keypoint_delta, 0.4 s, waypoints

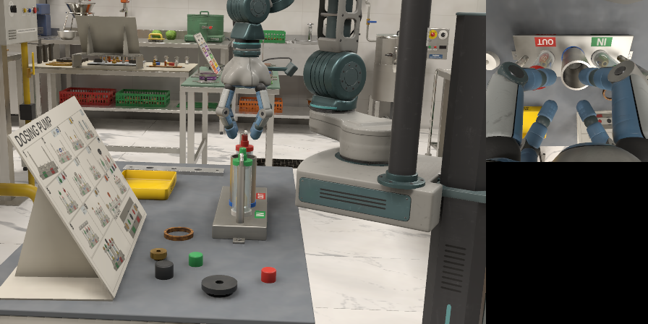R 9 267 1393, -1 100 -1, -73 -1 -68, 46, tips 0 -32 158, 34 0 157, 0 33 158, -33 0 157. Base. Camera 463, 1 24 97, 100 -3 0

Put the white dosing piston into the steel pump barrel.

R498490592492499492512501511t500507500i494500500m500492500r506500500 B500500500
